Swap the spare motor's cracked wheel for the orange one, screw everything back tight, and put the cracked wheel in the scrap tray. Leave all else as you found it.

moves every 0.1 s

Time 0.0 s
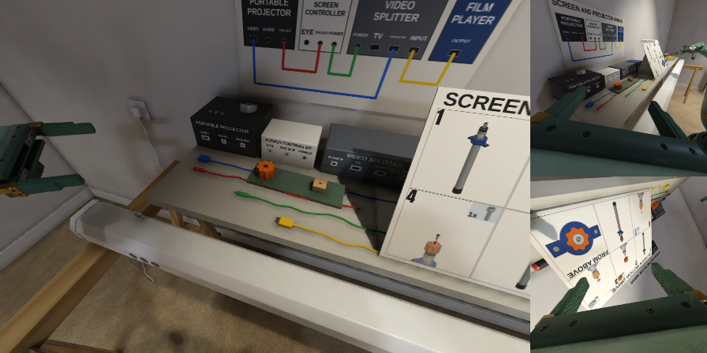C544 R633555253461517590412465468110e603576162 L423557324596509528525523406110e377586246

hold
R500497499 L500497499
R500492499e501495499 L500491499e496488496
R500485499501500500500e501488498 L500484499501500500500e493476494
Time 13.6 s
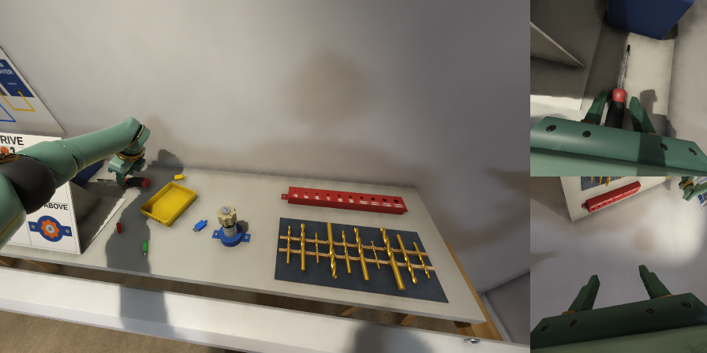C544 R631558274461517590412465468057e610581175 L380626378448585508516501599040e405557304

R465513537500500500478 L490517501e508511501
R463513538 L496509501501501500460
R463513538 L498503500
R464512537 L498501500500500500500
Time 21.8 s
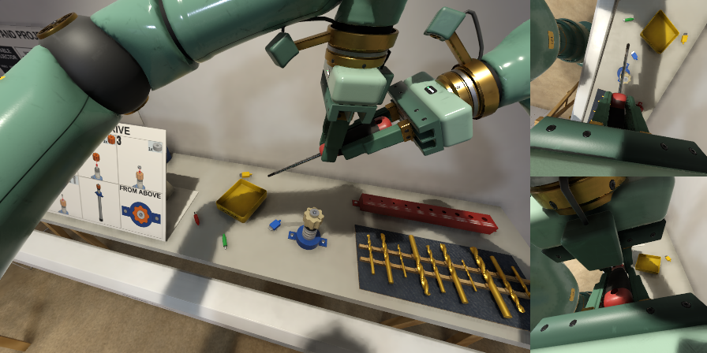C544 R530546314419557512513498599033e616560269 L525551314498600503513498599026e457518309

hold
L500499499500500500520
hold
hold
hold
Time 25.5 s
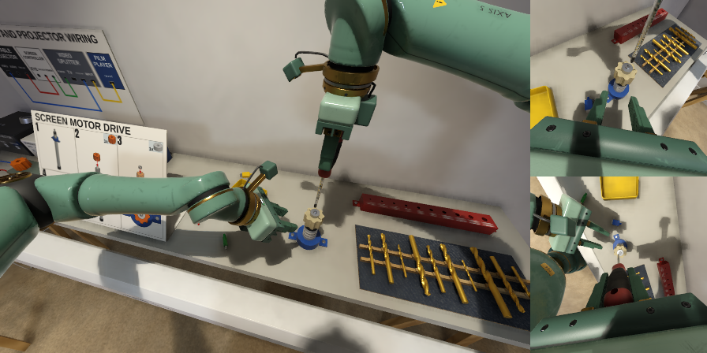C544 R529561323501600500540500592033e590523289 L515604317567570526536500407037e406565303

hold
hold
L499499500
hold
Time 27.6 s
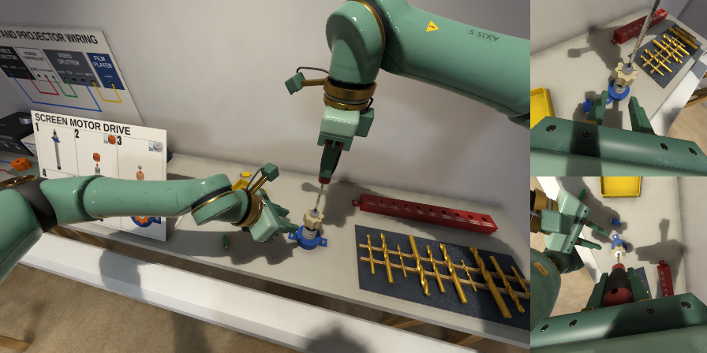C544 R531566324500600500537500593033e592527289 L516605318567570526536500407037e407566302

R500503500500456501500
R500503500500447501500
R500503499500447500500
R500503500500446500500
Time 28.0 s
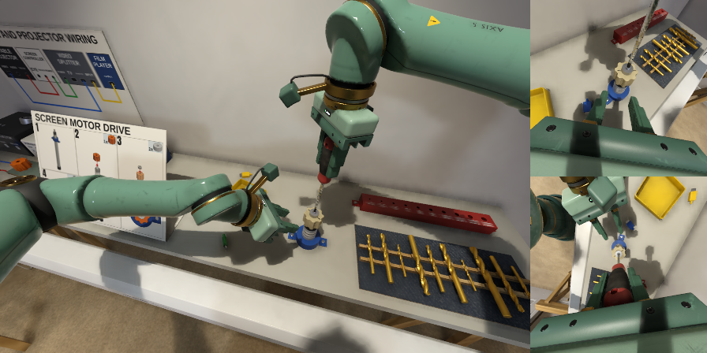C544 R531566324500600500467500594033e592523288 L516605318567570526536500407037e406566303

R501503500500446501500
R501503500500446501500
R500503500501447501500
R500503500501446500500
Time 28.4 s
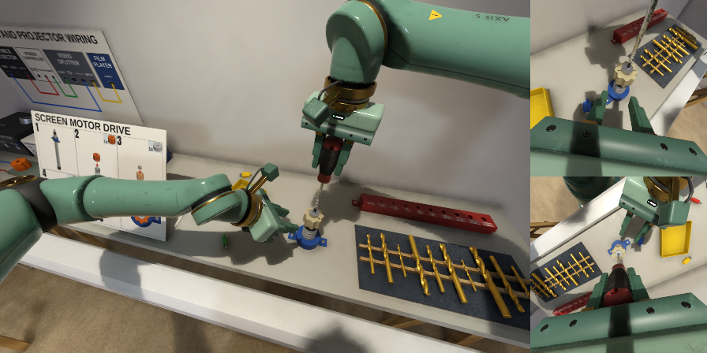C544 R531566324499600499409500542033e592519287 L516605318567570526536500407037e406566303

R500504500501446500500
R500504500501446501500
R500503500501446501500
R500504500500446501500
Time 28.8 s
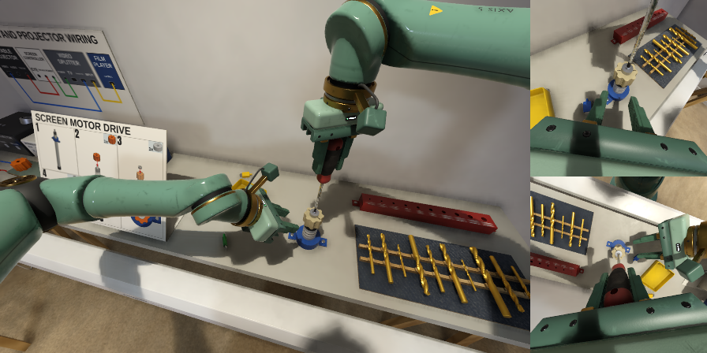C544 R531566324500600500407500464033e592516286 L516605318567570526536500407037e406566303

R500504501500446501500
R500504500500446501500
R500504500501446501500
R500504500501447501500
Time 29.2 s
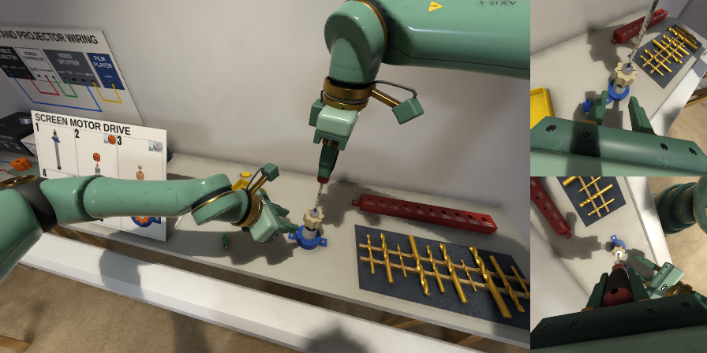C544 R531566324500600500461500408033e591513285 L516605318567570526536500407037e406566303

R500504500500446501500
R499504501500446501500
R499504500500447501500
R500504500500447501500
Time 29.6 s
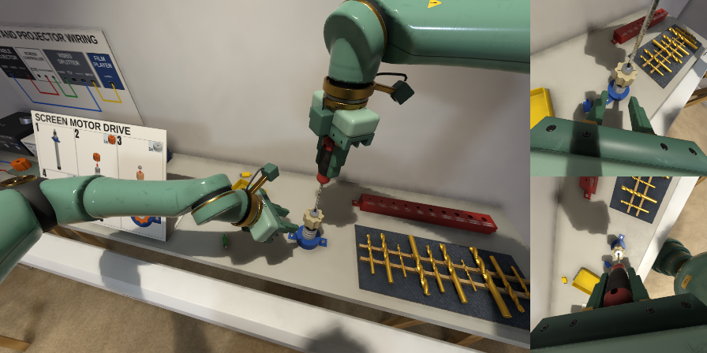C544 R531566324501600500538500408033e591511284 L516605318567570526536500407037e406566303

R500504500500446502500
R500504500500446501500
R499503500500451501500
R499499500500476501500
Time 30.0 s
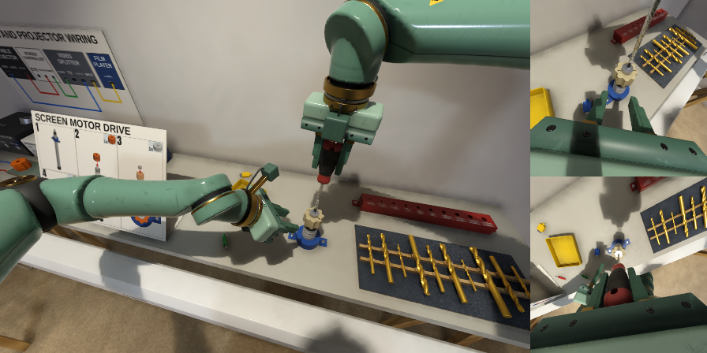C544 R531566324500600500592500461033e590509284 L516605318567570526536500407037e406566303

R499495500500504500500
R500494499500530500500
R500497499500546500500
R500499499500554500500
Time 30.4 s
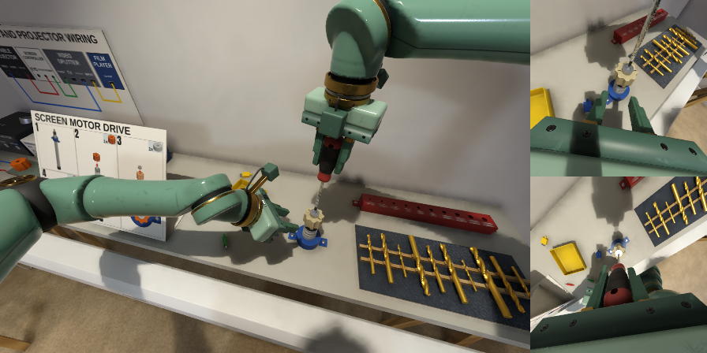C544 R531565324500600500573500432033e591509284 L516604318567570526536500407037e407566302

R500500500500555499500e501507503
R500500500499555499500
R500499500500555499500
R500499499500556499500
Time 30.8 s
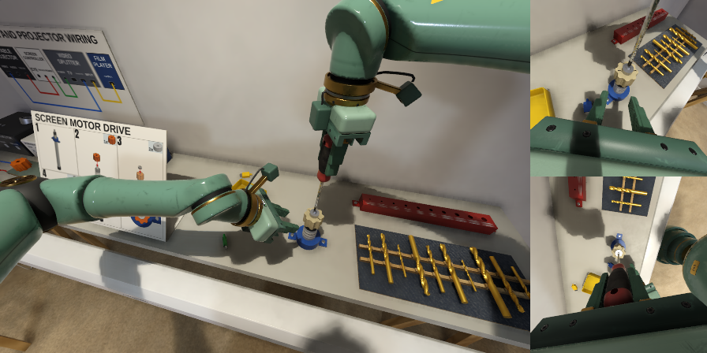C544 R531565324500600500498500400033e591512284 L516605318567570526536500407037e406566302

R500499499500555499500
R500500499500556499500
R500500499500555499500
R500500499500556500500
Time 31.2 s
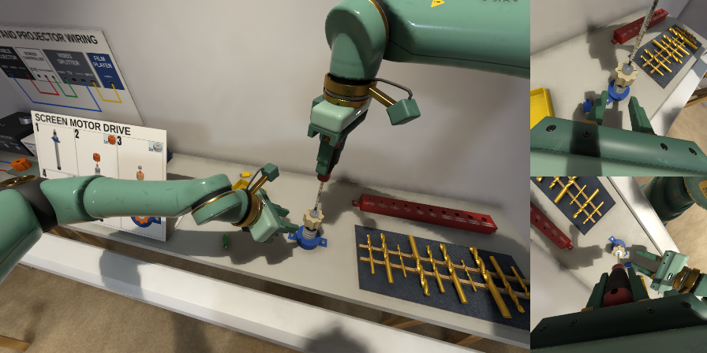C544 R531565324500600500425500434033e591514285 L516605318567570526536500407037e407566302

R500499500500556499500
R500500499500556499500
R500500499500556499500
R500500499500556499500
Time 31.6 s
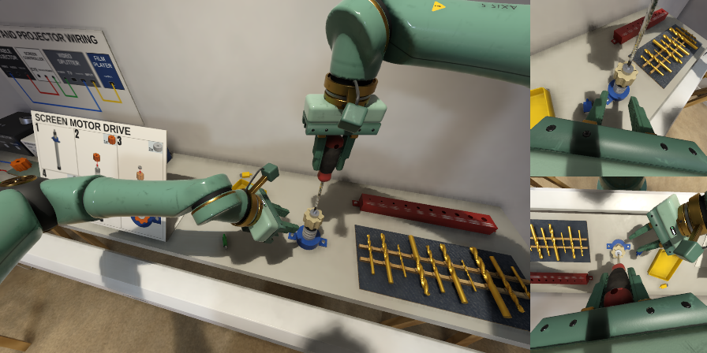C544 R531565324500600500401500512033e592516286 L516605318567570526536500407037e407566302

R500499500500555499500e499510504
R500499500499554499500
R500500499500555500500
R500500499500556499500
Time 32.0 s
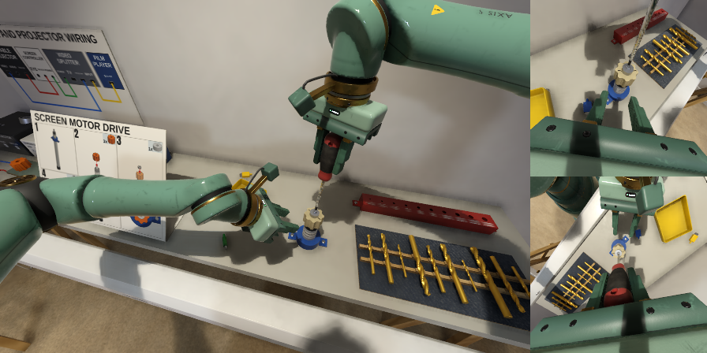C544 R531565324500600500442500581033e592520287 L516604318567570526536500407037e407566302

R500499499500555499500
R499499499500555499500
R500500499500552500500
R500500500499532500500
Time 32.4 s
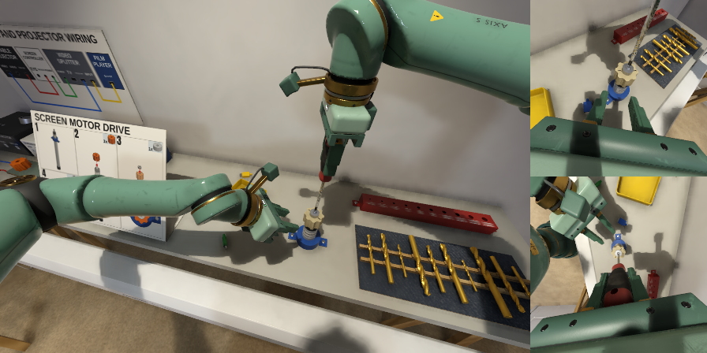C544 R531565324500600500519500598033e592524288 L516604318567570526536500407037e407566302

R500499500
R499499499500502500500
hold
hold
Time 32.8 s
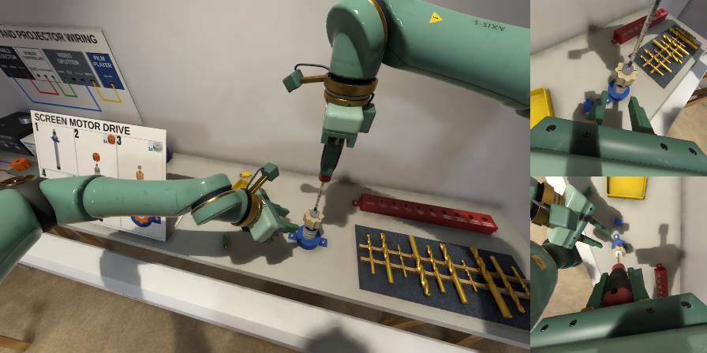C544 R530565324500600500529500596033e592524288 L516604318567570526536500407037e407566302

R500503499500506500500
R500506499500508500500
R500505499500486500500
R500502499500461500500
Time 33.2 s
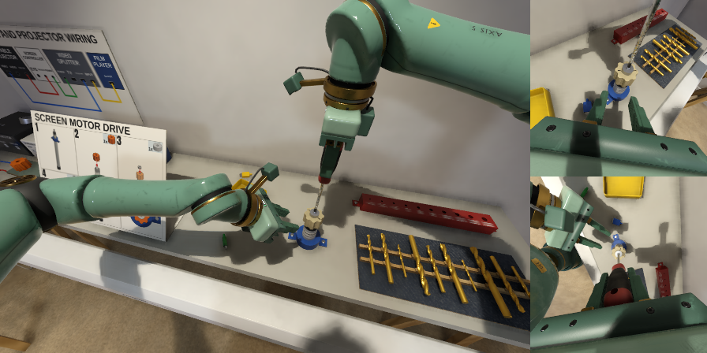C544 R530566324500600500526500597033e592525288 L516604318567570526536500407037e406566302

R500502499500449500500
R500502500500446500500
R500502500500446500500
R500502499500446501500
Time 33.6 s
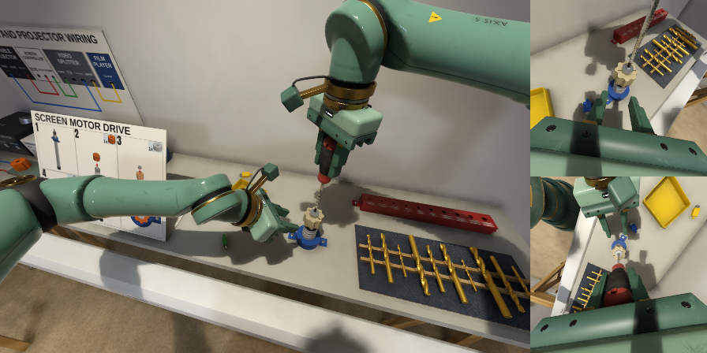C544 R530566324500600500451500587033e592521287 L516604318567570526536500407037e407566303

R501502499500446501500
R500503500500446500500
R500503500500445500500
R500503500500445500500
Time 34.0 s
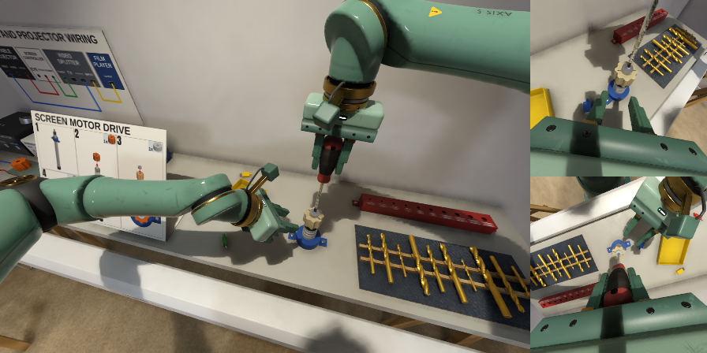C544 R531566324500600500403500525033e592517286 L516604318567570526536500407037e407566303

R501503500500446501500
R501503500500446501500
R500503500500445501500
R500503500500445501500
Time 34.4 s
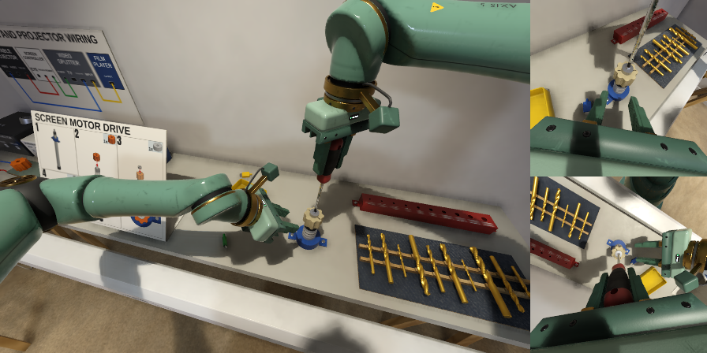C544 R531566324500600500415500448033e592514285 L516604318567570526536500407037e406566303

R500503500500446501500
R500503500500446501500
R500503500500445501500
R500503500500446501500
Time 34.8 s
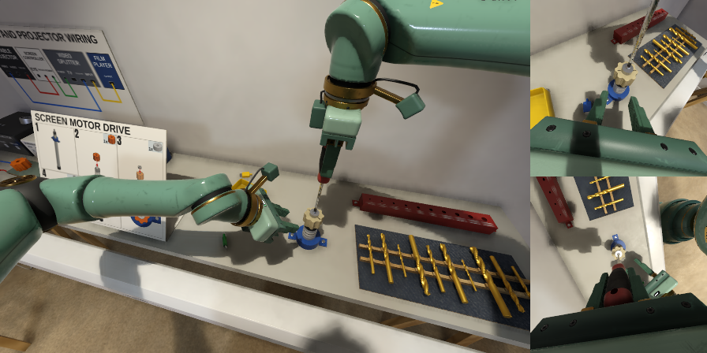C544 R531566324500600500479500402033e591512285 L516604318567570526536500407037e406566303

R500503500500446501500
R500503500500446501500
R499503500500446501500
R499503500500445501500
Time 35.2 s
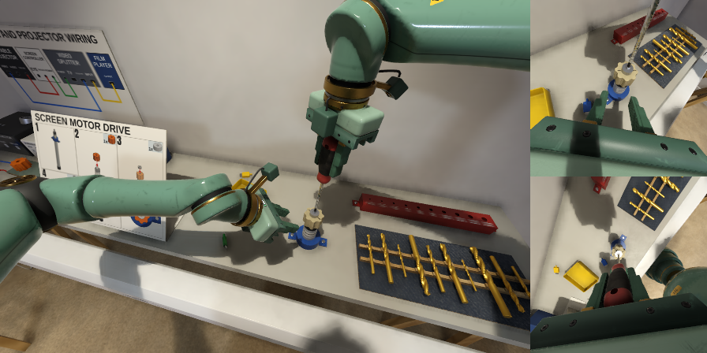C544 R531566324500600500555500417033e591510284 L516604318567570526536500407037e406566303

R499503500500446501500
R500502500500451501500
R500498500500474501500
R500494499500503500500
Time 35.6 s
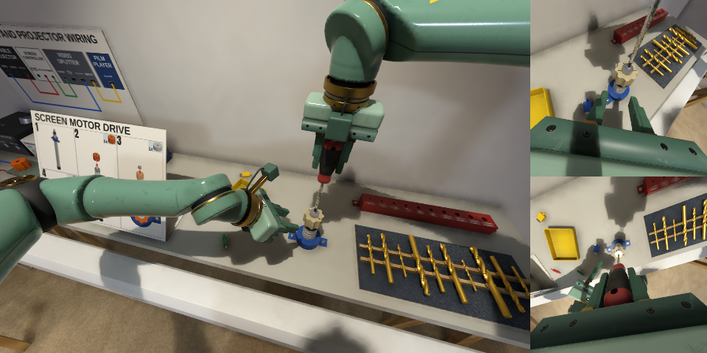C544 R531566324500600500594500465033e590509283 L516604318567570526536500407037e406566302

R499494499500530500500
R499497499500547500500
R500499500500554499500
R501499500500554499500
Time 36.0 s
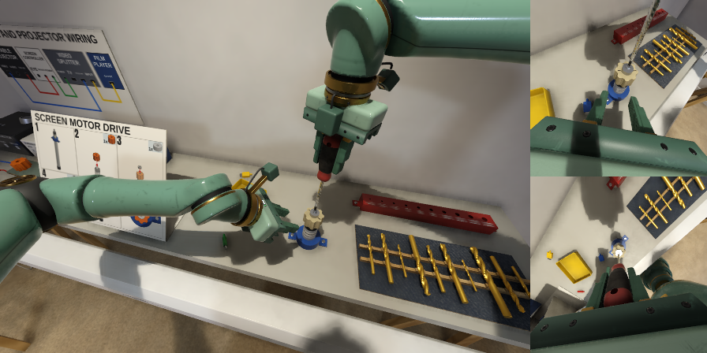C544 R531564324500600500557500418033e590509283 L516604318567570526536500407037e406566302

R500500499500555499500
R500500498500556499500e502508503
R500499499500555499500
R500499500500555500500
